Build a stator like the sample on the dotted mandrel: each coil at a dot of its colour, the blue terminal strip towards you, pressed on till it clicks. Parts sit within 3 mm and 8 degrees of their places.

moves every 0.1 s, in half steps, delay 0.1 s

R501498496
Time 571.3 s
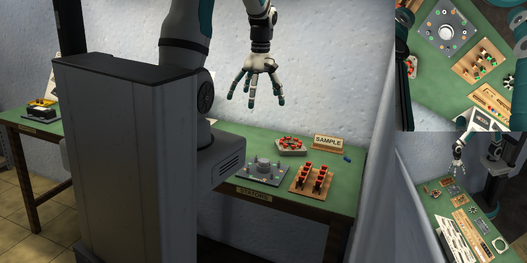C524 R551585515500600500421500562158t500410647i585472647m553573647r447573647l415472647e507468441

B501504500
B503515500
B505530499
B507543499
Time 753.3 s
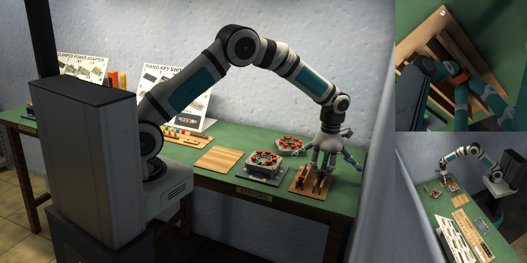C524 R612648503500600500453500412021t500481647i613463629m511515646r489515646l387463629e527536474

Rt500505500m498497501r502497501
hold
Rt500505500m497496500r503496500
Rt500505500m496495500r504495500
Rt500503500
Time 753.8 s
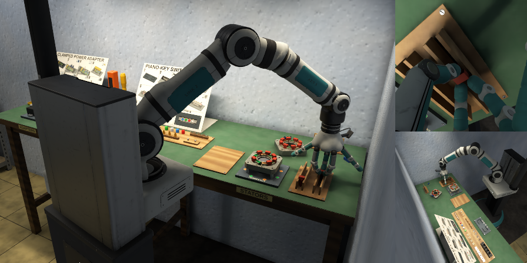C524 R612648503500600500453500412015t500486647i613463629m509513647r490513647l387463629e527536473

Rt500507495i498501501m496495496r504495496l501501501
Rt500515490i496502504m492489491r508489491l504502504
Rt500517488i494502505m492488490r508488490l507502506
Rt500517489i494502505
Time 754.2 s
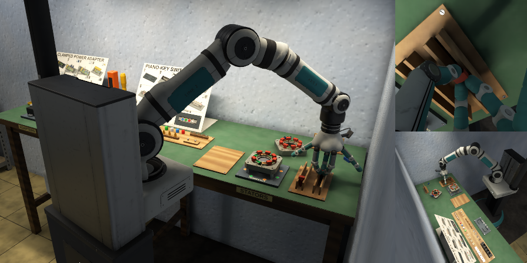C524 R612648503500600500453500412009t500487646i611464630m507511646r493511646l388464630e527536474

Rt500519487i494502505m492487490r508487490l506502505
Ri494502505m492486490r508486490l506502505
Ri494502505l506502505
R498494501i494502504l506502504
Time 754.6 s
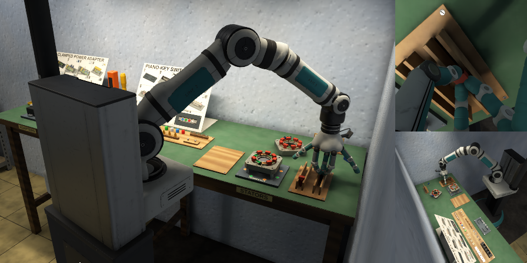C524 R612648503500600500453500412008t500488646i605466636m507510645r493510645l395466636e527536474

R498474501i494502504l503501502
R496450499500496500500
R485438501500478500500i495502503m493486490l503501502
R471440502500454500500
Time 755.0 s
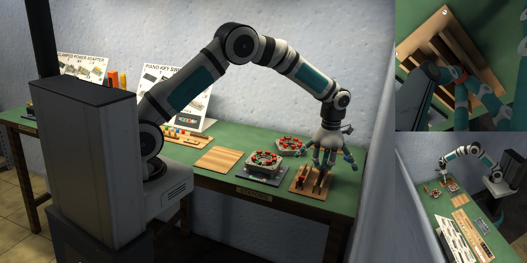C524 R612643503500600500454500411008t500488646i598468641m507510645r493510645l400468640e525534473

R455456505500430500500
R446472508500412500500t500519487i497501502r507485491l502501501
R442484510500404500500
R439486509500402500500
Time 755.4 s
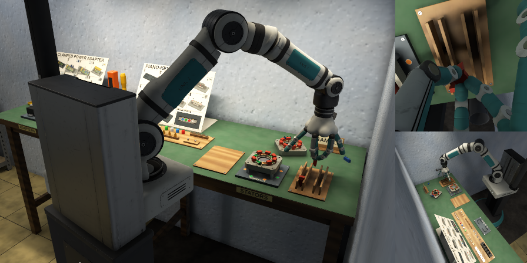C524 R603634504500600500500500400008t500488646i594470643m507510645r493510645l403469642e517526472

R439488507500400500500i499500500m494485491r507485490l502501501
R439488509501400502500
R439488509501400502500l503501502
R439488509500402500500i499500500r506485490l503501501
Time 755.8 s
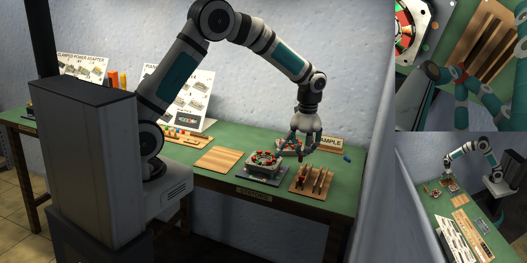C524 R590631506500600500568500427008t500488646i592470644m507510645r493510646l405470643e508519471

R441486508500402500500i498501501
R441486508499400503500
R441488508499400503500i498501501m494485491l503500501
R439490509501400502500
